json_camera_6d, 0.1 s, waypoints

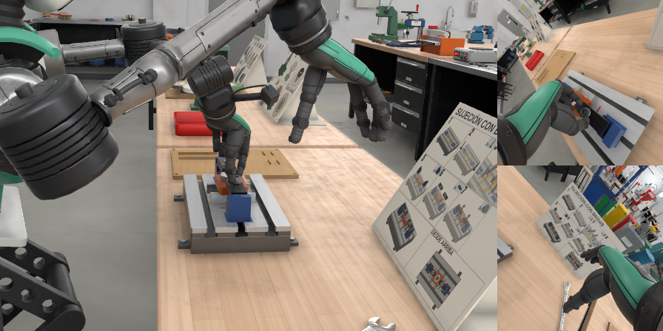R 118 -46 833, -4 96 28, 92 -7 39, 96, tips 15 -12 123, 21 106 124, 4 106 125, -13 107 122, -28 104 102. L -25 15 1149, -3 96 27, -31 24 -92, 16, tips 15 -25 124, 15 -70 125, 7 -43 74, -10 -40 66, -22 -39 59. Base. Camera 437, 4 -96 -27
{"right": {"position": [0.118, -0.046, 0.833], "rotation": [-0.398, -0.272, 0.876, 0.917, -0.074, 0.393], "gripper": 0.096, "thumb": [0.015, -0.012, 0.123], "index": [0.021, 0.106, 0.124], "middle": [0.004, 0.106, 0.125], "ring": [-0.013, 0.107, 0.122], "little": [-0.028, 0.104, 0.102]}, "left": {"position": [-0.025, 0.015, 1.149], "rotation": [0.951, 0.111, -0.288, -0.306, 0.244, -0.920], "gripper": 0.016, "thumb": [0.015, -0.025, 0.124], "index": [0.015, -0.070, 0.125], "middle": [0.007, -0.043, 0.074], "ring": [-0.010, -0.040, 0.066], "little": [-0.022, -0.039, 0.059]}, "base": [0.000, 0.000, 0.000]}

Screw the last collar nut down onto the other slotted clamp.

{"right": {"position": [0.117, -0.046, 0.833], "rotation": [-0.394, -0.264, 0.880, 0.918, -0.075, 0.389], "gripper": 0.096, "thumb": [0.015, -0.012, 0.123], "index": [0.021, 0.106, 0.124], "middle": [0.004, 0.106, 0.125], "ring": [-0.013, 0.107, 0.122], "little": [-0.028, 0.104, 0.102]}, "left": {"position": [-0.024, 0.017, 1.145], "rotation": [0.906, 0.142, -0.399, -0.422, 0.227, -0.878], "gripper": 0.011, "thumb": [0.015, -0.029, 0.124], "index": [0.015, -0.066, 0.125], "middle": [0.007, -0.043, 0.074], "ring": [-0.010, -0.040, 0.065], "little": [-0.022, -0.040, 0.059]}, "base": [0.000, 0.000, 0.001]}
